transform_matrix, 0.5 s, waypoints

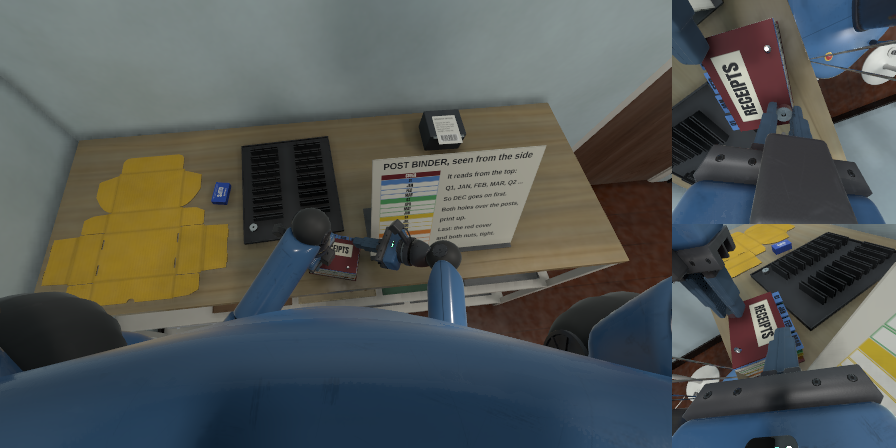R 375 -62 89, 33 81 -49, 93 -38 0, 0. L 325 48 88, 0 0 -100, -84 54 0, 22. Base. Head 0 66. Camera 89 0 854, 41 0 -91, 0 -100 0
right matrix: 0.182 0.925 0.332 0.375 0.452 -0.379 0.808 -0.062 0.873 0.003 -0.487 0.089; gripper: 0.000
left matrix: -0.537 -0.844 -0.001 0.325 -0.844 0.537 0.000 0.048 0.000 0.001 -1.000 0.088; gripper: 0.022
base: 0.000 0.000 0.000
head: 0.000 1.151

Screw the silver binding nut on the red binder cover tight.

right matrix: 0.190 0.926 0.326 0.374 0.463 -0.378 0.802 -0.062 0.866 -0.002 -0.500 0.085
left matrix: -1.000 0.011 0.000 0.326 0.011 1.000 -0.002 0.047 0.000 -0.002 -1.000 0.089; gripper: 0.000
head: -0.001 1.148
